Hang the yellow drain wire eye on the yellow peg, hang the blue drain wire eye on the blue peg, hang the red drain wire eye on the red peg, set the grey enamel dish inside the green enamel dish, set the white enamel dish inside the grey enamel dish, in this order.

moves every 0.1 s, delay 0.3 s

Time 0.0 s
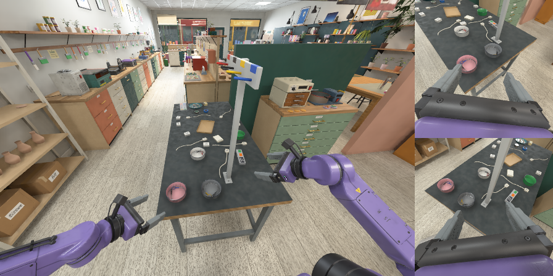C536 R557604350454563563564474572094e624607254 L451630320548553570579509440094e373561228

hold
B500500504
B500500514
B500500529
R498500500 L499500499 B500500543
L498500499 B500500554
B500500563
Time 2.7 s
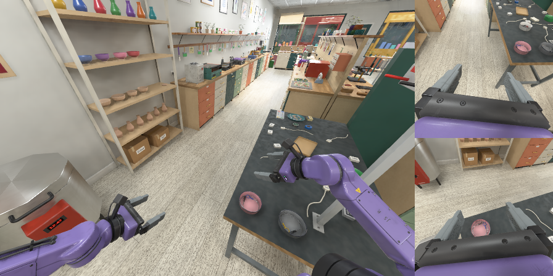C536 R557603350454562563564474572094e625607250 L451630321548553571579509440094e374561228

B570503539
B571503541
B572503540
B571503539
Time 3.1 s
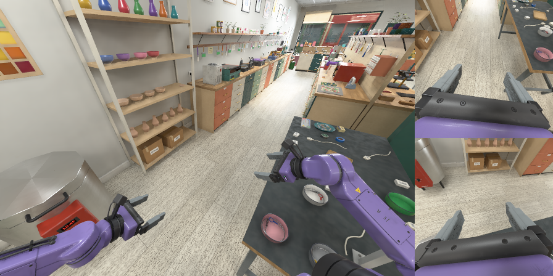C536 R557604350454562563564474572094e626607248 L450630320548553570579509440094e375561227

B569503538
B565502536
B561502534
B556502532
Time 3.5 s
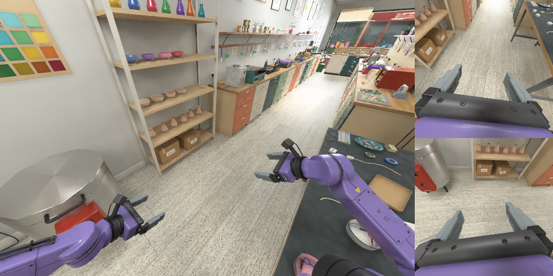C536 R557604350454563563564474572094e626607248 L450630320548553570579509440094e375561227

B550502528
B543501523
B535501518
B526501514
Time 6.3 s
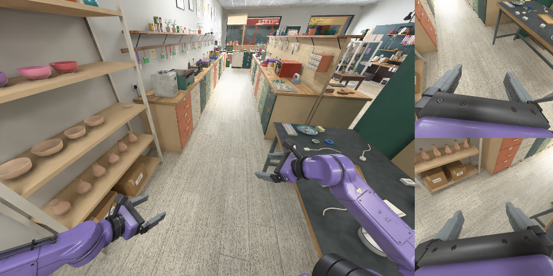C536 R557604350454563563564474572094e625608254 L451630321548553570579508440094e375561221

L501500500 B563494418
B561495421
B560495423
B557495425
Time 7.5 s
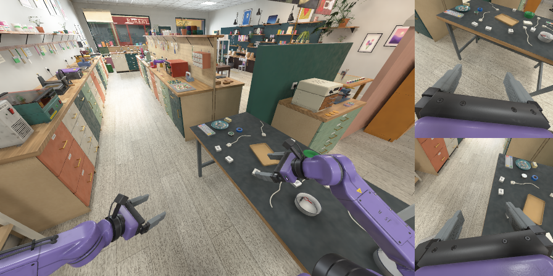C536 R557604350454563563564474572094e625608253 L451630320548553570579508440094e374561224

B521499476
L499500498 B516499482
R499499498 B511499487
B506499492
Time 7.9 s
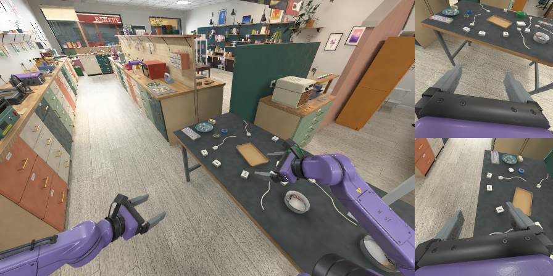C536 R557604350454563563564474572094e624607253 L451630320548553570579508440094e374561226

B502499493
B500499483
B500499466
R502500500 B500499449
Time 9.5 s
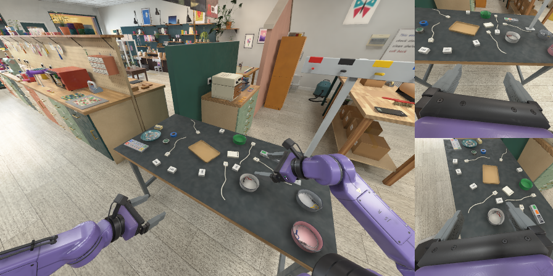C536 R557604350454563563564474572094e624607253 L451630320548553570579509440094e373561229

R510506500494505503460 B500500500
R519512500489510506460
R526516500485513508460
R527517500485514509460
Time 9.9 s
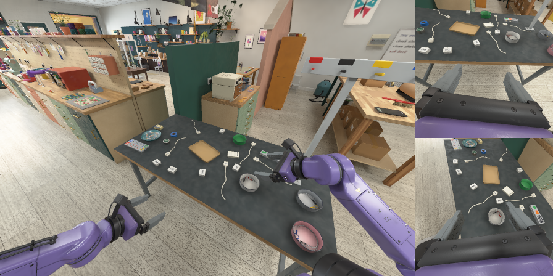C536 R557604350454563563564475572093e624607253 L451630320548553570579509440094e373561228

R528517500485515508473
R528518499485516508500
R527517499485516507500
R527517499485516507500
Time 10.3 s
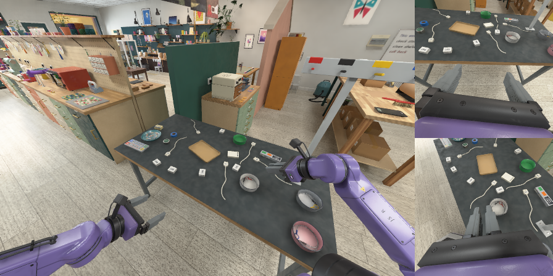C536 R566609350457569558577494564012e624608251 L451630320548553570579509440094e373561229

R527517500485516506500
R528517500485516506500
R528517500486517506500
R528516500486517506500
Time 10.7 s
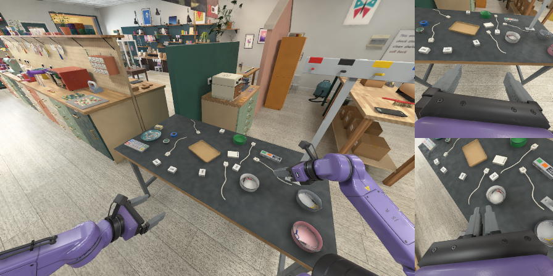C536 R576616350461576552588513546012e624608249 L451630320548553570579509440094e373561229

R527517499487518505500
R527517499487518504500
R527517499487518504500
R527516500487518504500
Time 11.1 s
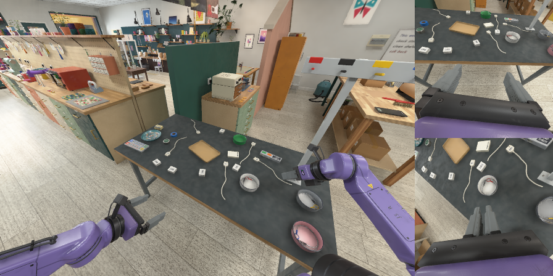C536 R586622350466582546594526523012e624607249 L451630320548553570579509440094e373561229

R528516500487519504500
R528517499488519503500
R527517499488519503500
R527516499489519502500
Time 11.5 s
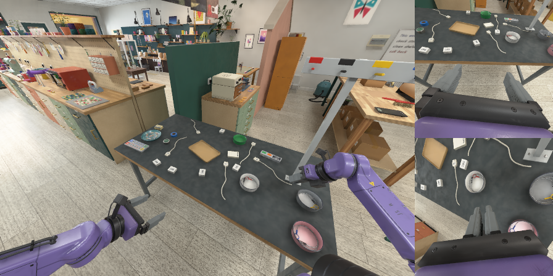C536 R596628350471587539594533496012e625605249 L451630320548553570579509440094e373561229

R527516499489520502500
R527516499489520502500
R528516500489520501500
R528516500489520501500
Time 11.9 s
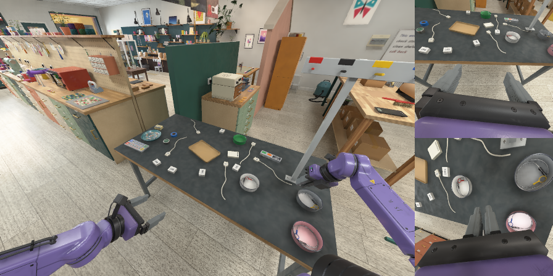C536 R606634350476592532589534469012e626604251 L451630320548553570579509440094e373561229

R527517499490521500500
R527517499490521500500
R527517499491521499500
R527517499491520499500
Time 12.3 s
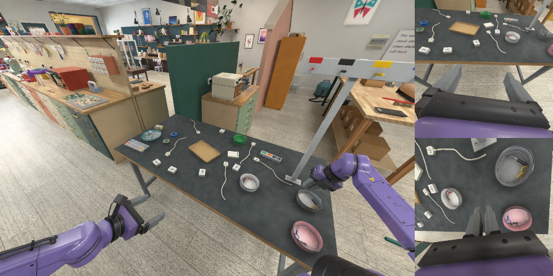C536 R617640350482595524576529443012e627602253 L451630320548553570579509440094e373561229

R526518499491521499500
R526518499491521498500
R525519499492521498500
R524520499492521497500
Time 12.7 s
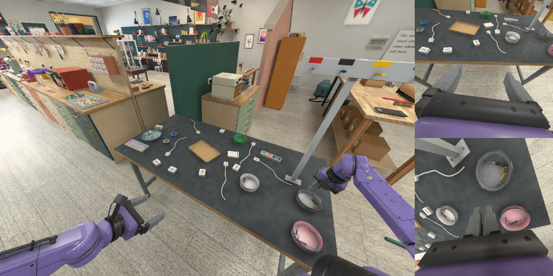C536 R627647350487598517558521422012e627600256 L451630320548553570579509440094e373561229

R522522499493521497500
R519524499493521496500
R512527499493521496500
R506527499494520496500
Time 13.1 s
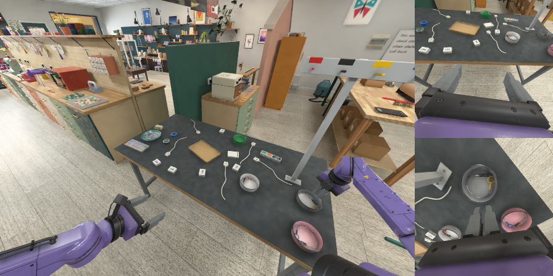C536 R636654349493599508535510407012e627599261 L451630320548553570579509440094e373561229

R501519499496514497500
hold
hold
hold
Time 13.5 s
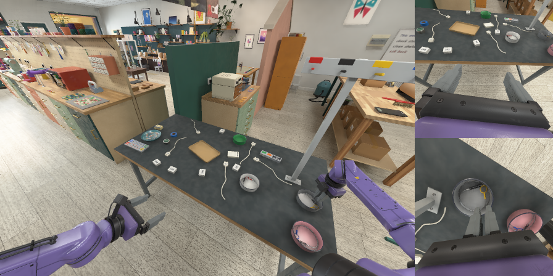C536 R640664349499600501510501401012e627599266 L451630320548553570579509440094e373561229

R500511499500498500500
R501522498500496500500
R501530498500494500500
R501530499500494500500
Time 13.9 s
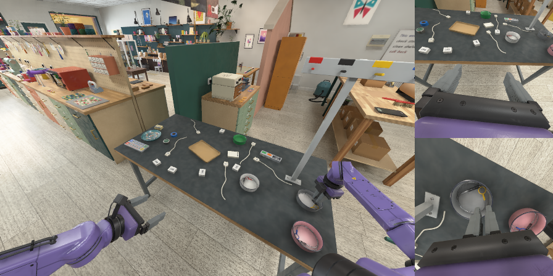C536 R640665349500600500507500400012e627600267 L451630320548553570579509440094e373561229

R500528500
R499525500501498500500
R500521500501499500500
R500518500
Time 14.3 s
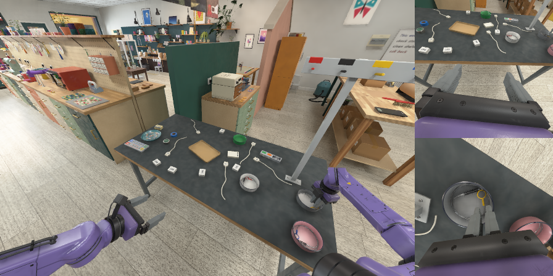C536 R640675348500600500514500401012e626602268 L451630320548553570579509440094e373561229

R500514499
R500511500
R500506500
hold
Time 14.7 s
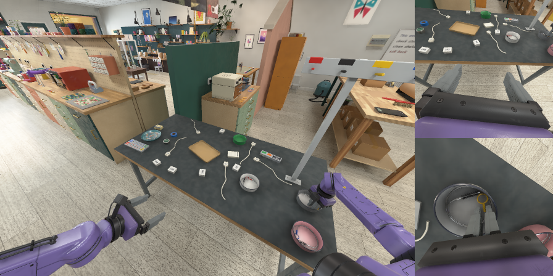C536 R640683349500600500515500401012e625604269 L451630320548553570579509440094e373561229

R500503500500500500488
hold
hold
hold
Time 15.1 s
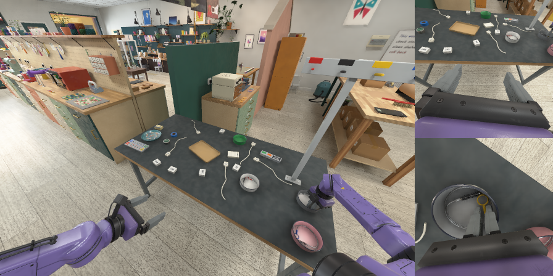C536 R640685349500600500515500401012e624605270 L451630321548553570579509440094e374561229

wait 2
R500493500
R501481500501499499500e503496493
R501464501503498498500e505492486
R501451501505496496500e506490481
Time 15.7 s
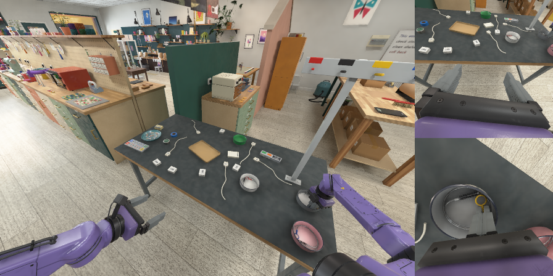C536 R640685349500600500515500401004e624605270 L451630321548553570579509440094e374561229

R501442501508493494500
R501437502510491492500
R502434503511490490500
R502433504512490489500
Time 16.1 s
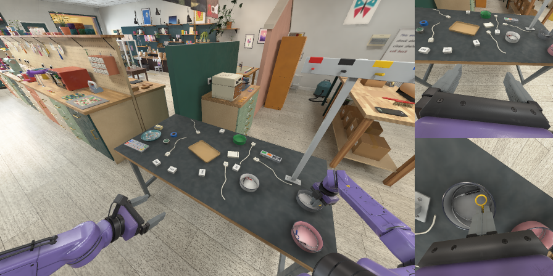C536 R640674349502600504517503402004e625603265 L451631320548553570579509440094e373561228

R502433504512491489500
R502433504512491489500
R502433503511490488500
R502433503511490488500
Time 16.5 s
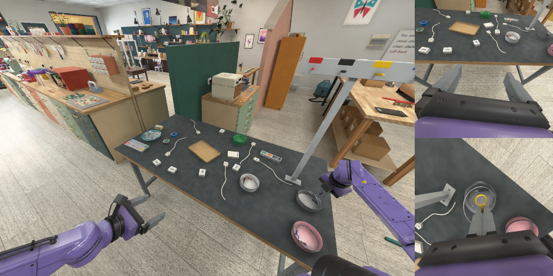C536 R641651350512598519530514406004e627600256 L451630320548553570579509440094e373561229

R502433503510491487500
R501432504510491487500
R499432503510491487500
R498432502510492486500
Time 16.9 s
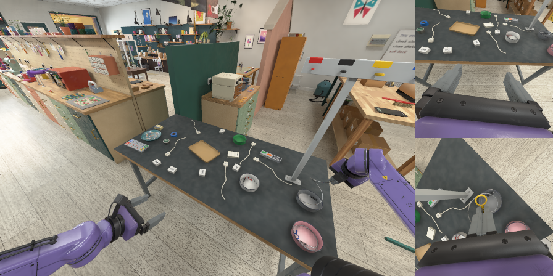C536 R642626351522591535544523413004e628598250 L451631320548553570579509440094e373561229

R496433500510492486500
R495433500510492485500
R492433499510493486500
R490433498510493485500
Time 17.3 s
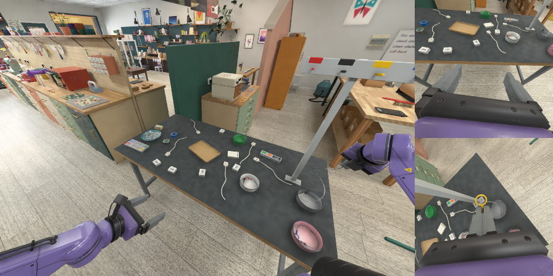C536 R642601352532581549557525422004e629595250 L451631320548553570579509440094e373561229

R487433496509494485500
R485434495509494484500
R483434494509494484500
R482435494509494484500
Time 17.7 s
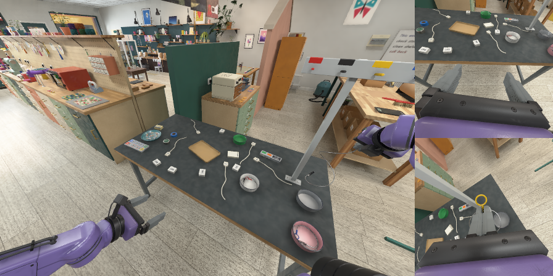C536 R639577351540567562568523431004e629591252 L451631320548553570579509440094e373561229

R482435495509495484500
R483435498508496484500
R488438507508496484500
R496445517508496484500
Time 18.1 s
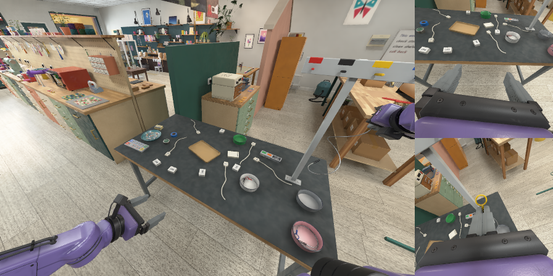C536 R633552349547551572577516439004e631586257 L451631320548553570579509440094e373561229

R507464527508497485500
R514482530506498488500
R513495522504499493500
hold
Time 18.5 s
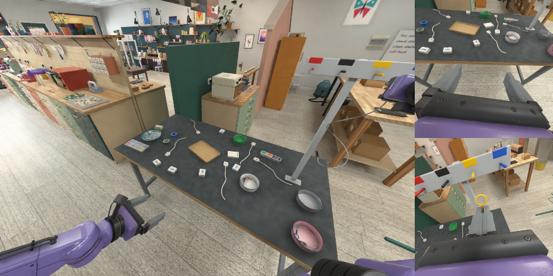C536 R629530351551534579583506444004e630579267 L451631320548553570579509440094e373562229

hold
R500500500501500499500
hold
hold
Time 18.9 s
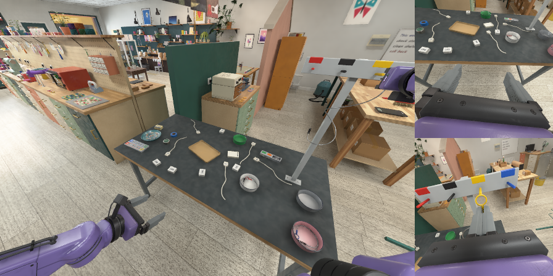C536 R632525359553524582584500446004e630579270 L451630320548553570579509440094e373561228

hold
hold
hold
hold
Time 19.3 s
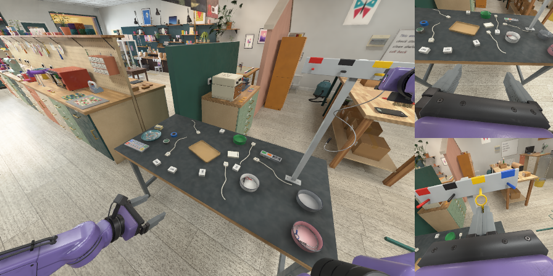C536 R632525359553522582584500446004e630579269 L451631320548553570579509440094e373561229

hold
hold
hold
hold
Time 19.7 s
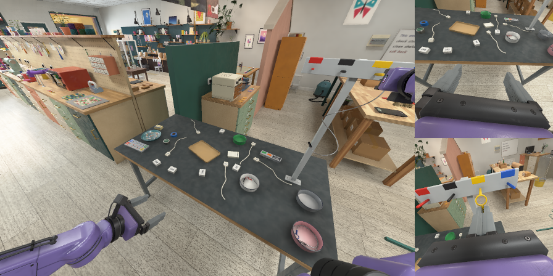C536 R632525359553522582584500446004e630579269 L451631320548553570579509440094e373561229

hold
hold
hold
hold
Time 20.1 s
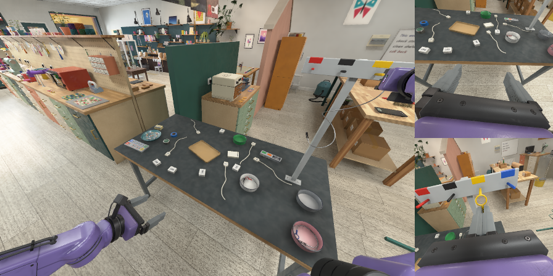C536 R632525359553522582584500446004e630579269 L451631320548553570579509440094e373561229

hold
hold
hold
hold
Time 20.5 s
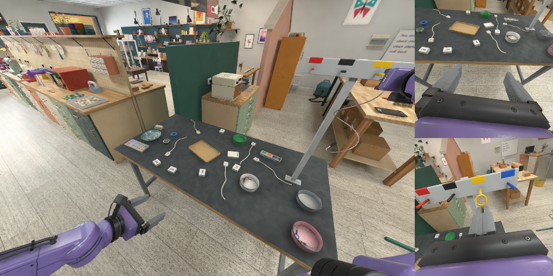C536 R632525359553522582584500446004e630579269 L451631320548553570579509440094e373561229

hold
hold
hold
hold
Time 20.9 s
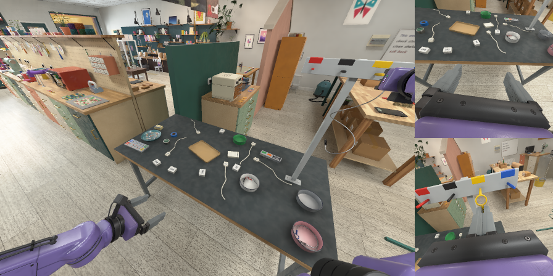C536 R632525359553522582584500446004e630579269 L451631320548553570579509440094e373561229

R504503508
R509507517
R513511526499501501500
R515512530
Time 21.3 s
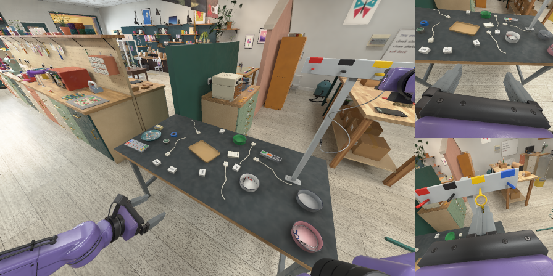C536 R632525359553522582584500446004e630579269 L451631320548553570579509440094e373561229

R516510530
R515508527
R513505522
R511504519
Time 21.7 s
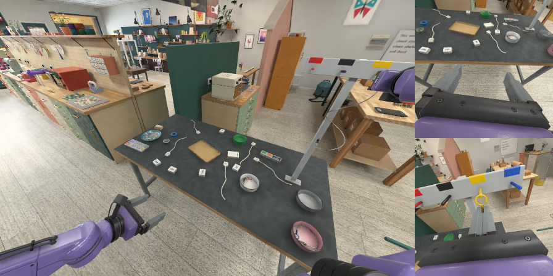C536 R636528365553524581584500445004e630578272 L451630320548553570579509440094e373561229

R509503515
R507502512
R504501507
hold
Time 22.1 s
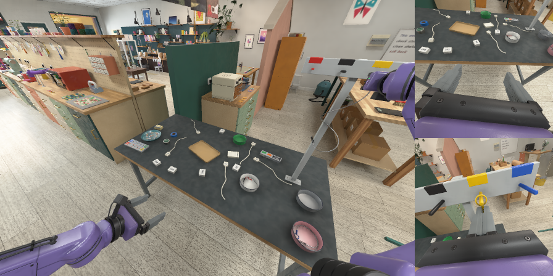C536 R642531376553524581584500445004e629578275 L451630320548553570579509440094e373561229

hold
hold
hold
hold
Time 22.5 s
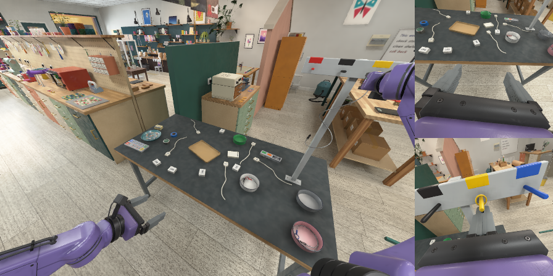C536 R643532379553524581584500445004e628577276 L451631320548553570579509440094e373561228

hold
hold
hold
hold
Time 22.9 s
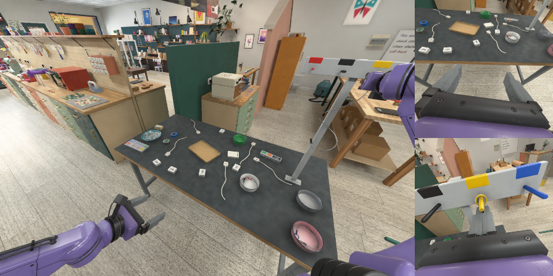C536 R643532379553524581584500445004e628577276 L451631320548553570579509440094e373561229

hold
hold
hold
hold
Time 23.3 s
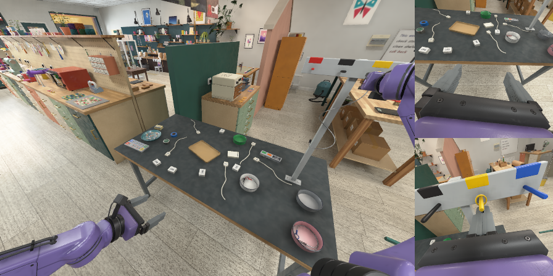C536 R643532379553524581584500445004e628577276 L451630320548553570579509440094e373561229

hold
hold
hold
hold
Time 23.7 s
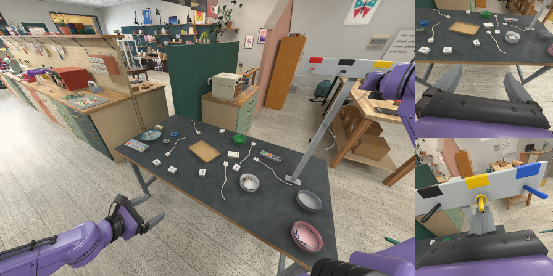C536 R643532379553524581584500445004e628577276 L451631320548553570579509440094e373561229

hold
hold
hold
hold
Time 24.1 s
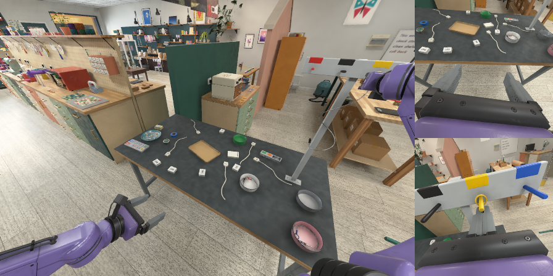C536 R643532379553524581584500445004e628577276 L451631320548553570579509440094e373561229

hold
hold
hold
hold
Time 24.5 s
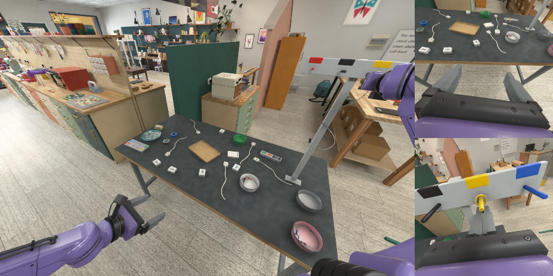C536 R643532379553524581584500445004e628577276 L451631320548553570579509440094e373561229

R500500500500500500522
hold
hold
hold
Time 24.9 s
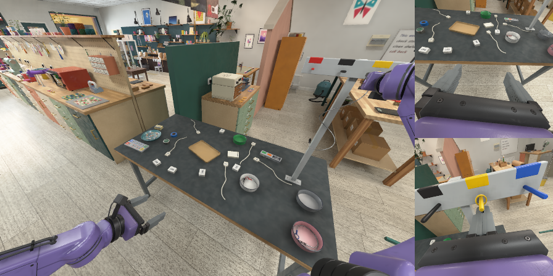C536 R643532379553524581584500445004e628577276 L451631320548553570579509440094e373561229

hold
R496499494
R490499485e504501490
R483499474500499499500e504503483
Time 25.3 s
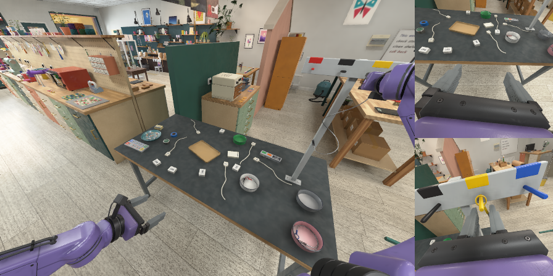C536 R643532379553524581584500445026e628577276 L451631320548553570579509440094e373561229

R476501466499498499500e504504480
R476507468495495496500
R479514476491491492486
R482522483488487490500
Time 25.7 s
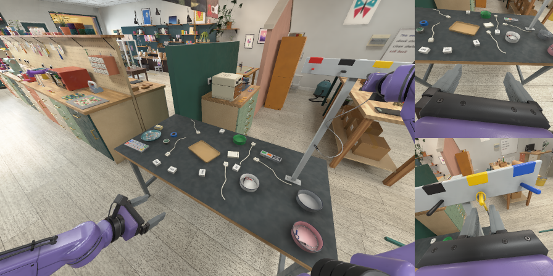C536 R640532375553523581584500445026e629578273 L451631320548553570579509440094e373562228

R483527486487485489500
R483530486487485489500
R482531486487485488500
R482532487487485488500
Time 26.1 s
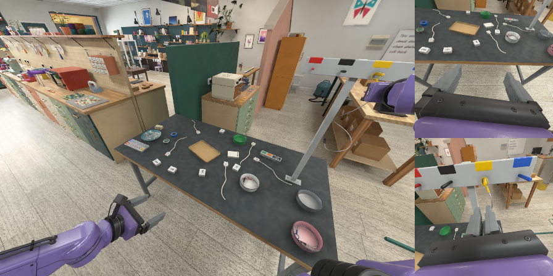C536 R633536365547526584588488454012e631581265 L451630320548553570579509440094e373561229

R483532488487485488500
R484533489487485489500
R484533489487485489500e497506476
R484534489487485489500
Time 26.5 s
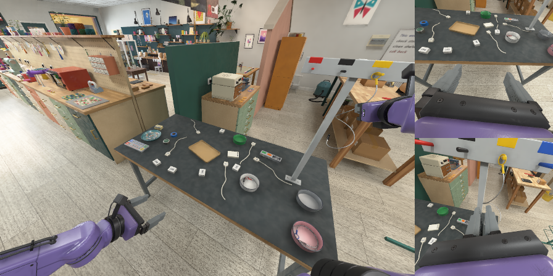C536 R626547360536533587591469475012e631585255 L451630320548553570579509440094e373561229

R485534489487485488500
R485535490488485488500
R485535490488485489500
R485536490488485489500
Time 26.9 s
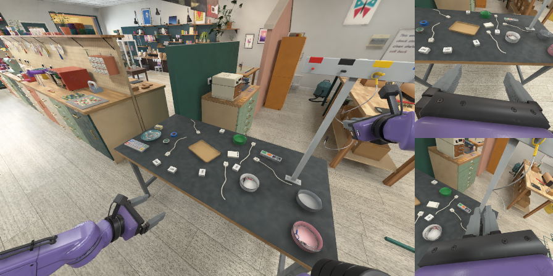C536 R620559356525543587588453498012e629588247 L451630320548553570579509440094e373561229

R486536490488484489500
R486537490488484489500
R487537489488484489500
R487536490488484490500
